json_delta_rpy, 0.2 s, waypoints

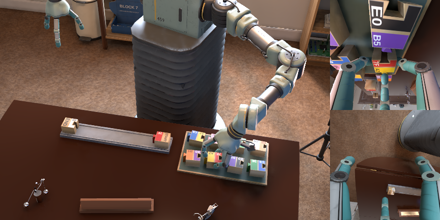R 412 -320 268, 0 0 -100, 0 100 0, 142, tips 0 -82 147, 71 41 147, -71 41 147. L 507 424 47, 16 -37 -91, 61 76 -20, 47, tips 0 33 146, 29 -18 146, -23 -14 145. Base. Camera 1451 795 1238, -62 -38 -69, -52 85 0

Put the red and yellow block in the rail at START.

{"right": {"position": {"x": -0.1, "y": 0.2, "z": 0.2}, "rotation": {"roll": 0.0, "pitch": -0.1, "yaw": 0.0}}, "left": {"position": {"x": 1.1, "y": -8.1, "z": 40.0}, "rotation": {"roll": 0.0, "pitch": -0.1, "yaw": 0.1}, "grip": 0.23, "thumb": {"thumb_x": 0.0, "thumb_y": -12.1, "thumb_z": -3.9}, "index": {"index_x": -11.4, "index_y": 12.7, "index_z": -5.0}, "middle": {"middle_x": 7.5, "middle_y": 5.1, "middle_z": -3.0}}, "base": {"forward": -0.1, "left": -0.2, "turn_left": 0.0}}
